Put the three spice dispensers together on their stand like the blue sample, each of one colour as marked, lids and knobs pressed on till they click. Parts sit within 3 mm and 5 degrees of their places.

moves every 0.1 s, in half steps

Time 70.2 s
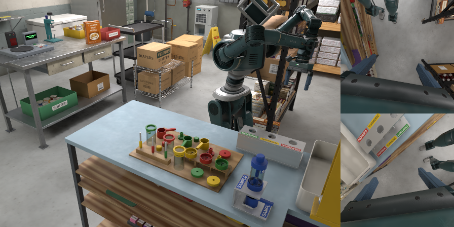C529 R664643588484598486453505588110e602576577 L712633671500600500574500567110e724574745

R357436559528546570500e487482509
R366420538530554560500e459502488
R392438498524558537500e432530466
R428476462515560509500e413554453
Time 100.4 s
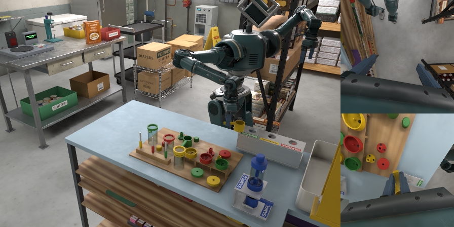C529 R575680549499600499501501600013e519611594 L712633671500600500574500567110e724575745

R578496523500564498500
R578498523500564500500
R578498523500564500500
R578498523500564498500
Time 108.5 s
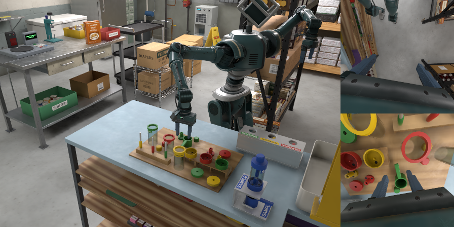C529 R520693542501600499410501543050e511606609 L712633671500600500574500567110e724575745

hold
hold
R500514500502500502495
R500530500
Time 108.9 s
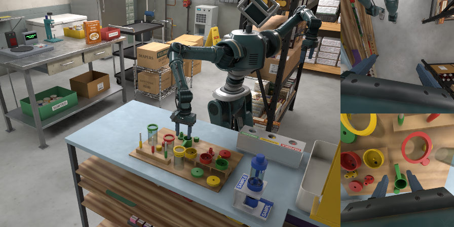C529 R520694542500600499409501542049e512606609 L712633671500600500574500567110e724575745

R502536500
R502536502500500500495
R500544502
R500550500500500500495
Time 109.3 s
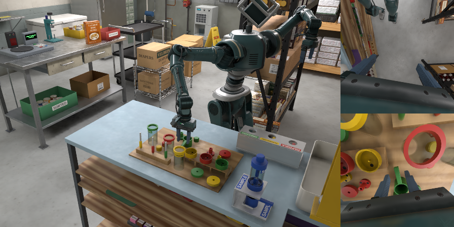C529 R520703542500600499409500542040e513608605 L712633671500600500574500567110e724575745

R500536500
R500518500500500500495
hold
R500500500500500500495
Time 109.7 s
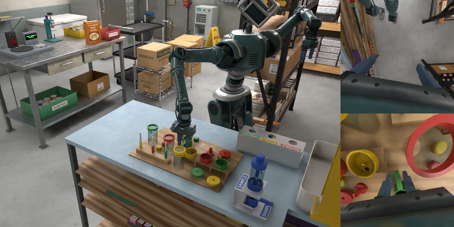C529 R520708542500600500409500542030e514610603 L712633671500600500574500567110e724575745

R500500500
R500500500500500500495
hold
R500500500500500500495
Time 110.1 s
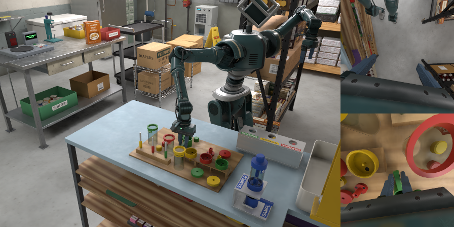C529 R520708542500600500409500542020e514610603 L712633671500600500574500567110e724575745

hold
R500500500500500500495
hold
R502494500500502500500
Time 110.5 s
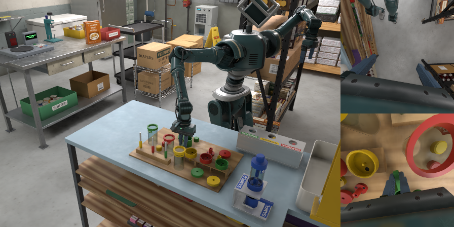C529 R520708542500600500409500542014e514610603 L712633671500600500574500567110e724575745

R510468503500508500500
R521442509500518502496
R543434519500538502500
R564442526502556500500
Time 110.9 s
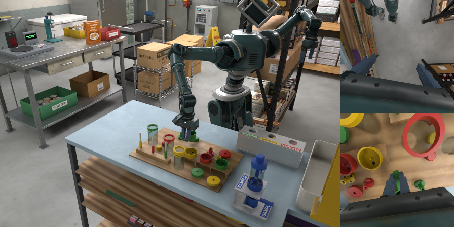C529 R525698544499600499417500556013e512606607 L712633671500600500574500567110e724575745

R574454530502564500500
R574466532502566500500
R576470530500566498500e498494508
R574472530500566498500
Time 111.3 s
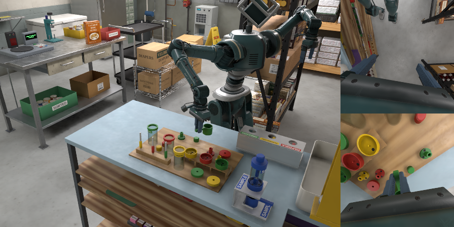C529 R541690551500600500452500588013e512602610 L712633671500600500574500567110e724575745

R576472530500566500500
R574472532502566500500
R576472530502566498500
R576476530500566498500
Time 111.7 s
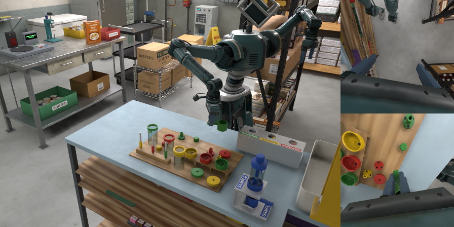C529 R558684557500600500499500600013e512601610 L712633671500600500574500567110e724575745

R576480530500566500500
R574482530500566500500
R574488530500566498500e512524467
R574492530500566498500
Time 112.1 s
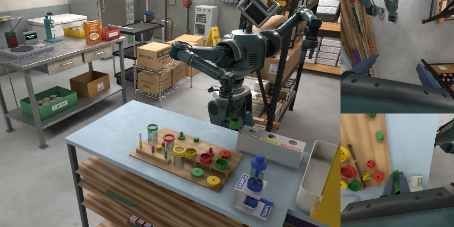C529 R574680564501600500545500589013e514604604 L712633671500600500574500567110e724574745

R576494530500566498500
R576496530500566500500
R574496530500566500500
R574496530500566500500
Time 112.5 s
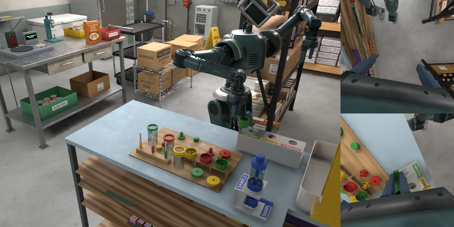C529 R590679570501600499582500558013e520611593 L712633671500600500574500567110e724574745

R574498530500566498500
R576498530498566498500
R576498528498566498500
R576496528500566500500
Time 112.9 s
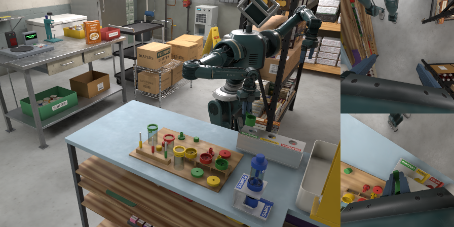C529 R607679577501600498599500513013e532622580 L712633671500600500574500567110e724574745

R574498530500566500500
R574502530498566498500e587544453
R574516530498566498500e588542461
R570534528500562498500
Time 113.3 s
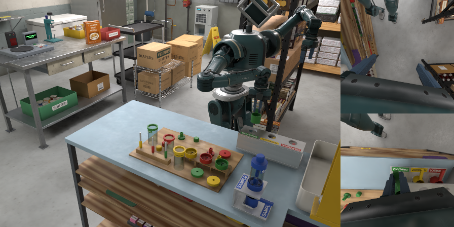C529 R623680583500600497594499465013e550633569 L712633671500600500574500567110e724574745

R547566519502542498500
R523590509500520500500
R506590504500508500500
R500572502
